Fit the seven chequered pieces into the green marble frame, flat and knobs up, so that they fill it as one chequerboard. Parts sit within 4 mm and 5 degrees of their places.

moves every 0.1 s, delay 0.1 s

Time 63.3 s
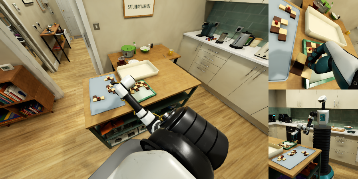C547 R487640373499600500498500600004t516536624i525554626m507556625r490543556l478542551e534630294 E456547

R505499499500481500500
R506498500500476500500
R506498500500472500500t501511497i498494498m499494497
R506498500500470500500t501512496
R506498499500470501500
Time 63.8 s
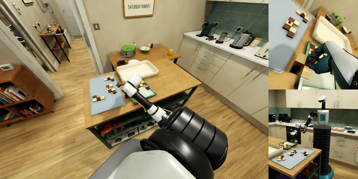C547 R490640373500600500460500592004t516536625i524554626m506556625r490543556l478542551e557621301 E456547

R506498499500470501500t501512496
R506498499500470501500
R506498500500470500500
R506498500499470500500
R506498501499472501500
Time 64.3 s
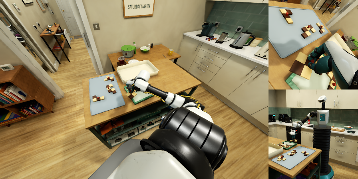C547 R493640373501600500420500560003t516537624i524554626m506556625r490543556l478542551e577598312 E456547

R505498501500473501500
R505499501500474501500
R505499500500476500500
R505500500500476500500
R505501500500475500500
